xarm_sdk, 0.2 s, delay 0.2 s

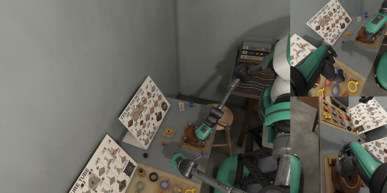R 347 74 59, -1 0 -100, 55 84 -1, 5, tips 18 33 106, 18 62 108, 6 44 64, -10 41 57, -22 41 52. L 400 319 188, -11 -14 -98, -82 58 1, 31, tips 16 -15 107, 16 -78 108, 6 -44 75, -10 -40 66, -22 -39 59. Base. Camera 238 836 1235, 37 -62 -70, -91 -39 -13
right.set_servo_cartesian([347.4, 73.6, 58.7, -179.6, -0.2, 146.8])
right.set_gripper_position(43)
right.move_thumb(18.1, 33.0, 106.5)
right.move_index(18.3, 61.8, 108.1)
right.move_middle(6.0, 44.0, 63.6)
right.move_ring(-9.7, 40.7, 57.2)
right.move_little(-22.2, 41.1, 51.8)
left.set_servo_cartesian([400.4, 319.4, 188.3, 179.5, -10.2, -125.2])
left.set_gripper_position(274)
left.move_thumb(15.7, -15.1, 107.2)
left.move_index(15.8, -78.5, 107.6)
left.move_middle(6.5, -43.6, 74.6)
left.move_ring(-9.9, -40.1, 66.2)
left.move_little(-21.5, -38.9, 59.4)
base.move(0.0, 0.0, 0.0)

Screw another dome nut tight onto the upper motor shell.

right.set_servo_cartesian([350.1, 73.2, 58.8, -180.2, -0.3, 185.3])
right.set_gripper_position(6)
right.move_thumb(17.6, 36.2, 106.5)
right.move_index(18.3, 57.8, 108.1)
right.move_middle(6.0, 43.3, 74.0)
right.move_ring(-9.7, 40.2, 66.5)
right.move_little(-21.0, 39.2, 60.1)
left.set_servo_cartesian([400.3, 319.3, 188.3, 179.5, -10.2, -125.2])
left.set_gripper_position(278)
left.move_thumb(15.8, -15.2, 108.0)
left.move_index(15.7, -78.3, 108.4)
left.move_middle(5.7, -44.1, 74.6)
left.move_ring(-10.0, -40.2, 65.7)
left.move_little(-21.3, -38.9, 59.4)
